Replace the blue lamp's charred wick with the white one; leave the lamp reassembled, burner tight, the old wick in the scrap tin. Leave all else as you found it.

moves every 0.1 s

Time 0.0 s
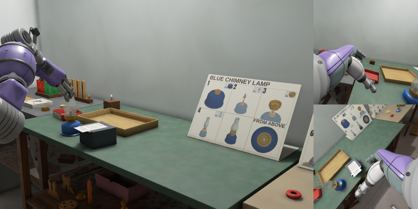C513 R412552549483564575590541485096t515488623i521606624m504606625r487607622e403558458 L326557660578563501471536411096t515512623i521394624m504394625r487393622e253606635

hold
L499496500
L498490500
L498481500
L498470500
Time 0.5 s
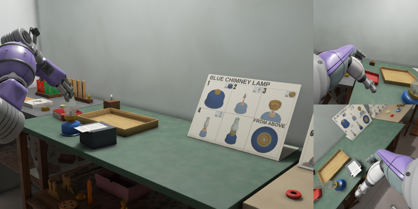C513 R412552549483564575590541485096t515488623i521606624m504606625r487607622e403558458 L326551660578563501471536411096t515512623i521394624m504394625r487393622e252601638

L499464500
L500462500
L501468500
L502478500
L503489500
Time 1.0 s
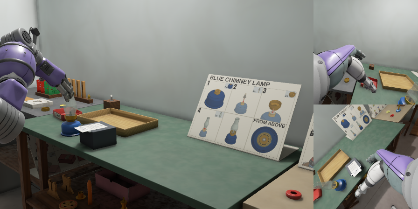C513 R412552549483564575590541485096t515488623i521606624m504606625r487607622e403558458 L326535660577563501471536411096t515512623i521394624m504394625r487393622e246581645

hold
L500499500
hold
hold
B500501499
B501504498
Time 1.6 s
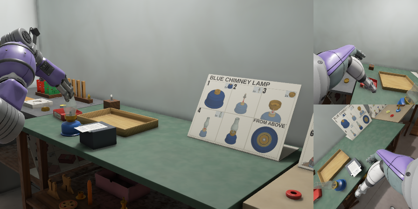C513 R412552549483564575590542484096t515488623i521606624m504606625r487607622e403558458 L327535660578563501471536411096t515512623i521394624m504394625r487393622e246580646

B502507496
B503511493
B503515491
B504518489
B505521487
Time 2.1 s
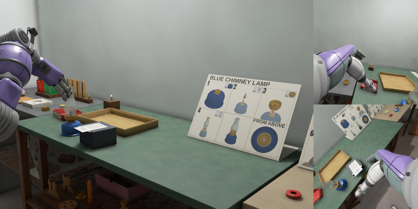C513 R410552552486564575589541482096t515488623i521606624m504606625r487607622e398558461 L327535666578563498468536412096t515512623i521394624m504394625r487393622e247580653

B506524485
B506527483
B507529482
B507532481
B508533480
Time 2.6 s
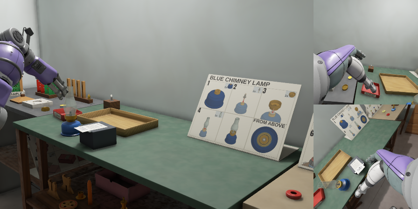C513 R405552558491564576588542476096t515488623i521606624m504606625r487607622e387558468 L330535678577563493463536415096t515512623i521394624m504394625r487393622e248580669

B509535478
B509537477
B509538476
B509538476
B509538477
